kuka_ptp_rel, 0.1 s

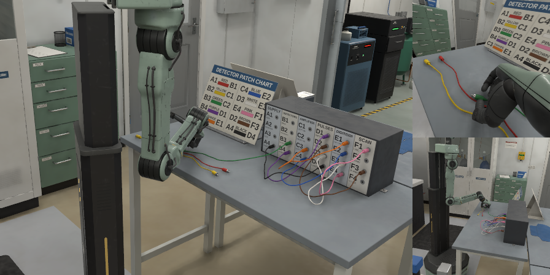R joints -48 -8 115 22 -70 5, 280 400 14, -32 25 -91, 63 78 0, 14, tips 22 33 129, 23 80 131, 8 52 89, -13 48 79. Torso joints 708. Base. Camera -266 -1411 831, 32 87 -37, 95 -32 4

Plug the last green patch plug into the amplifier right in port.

PTP_REL {A1 -0.13, A2 -0.13, A3 -0.59, A4 0.03, A5 0.72, A6 -0.17}
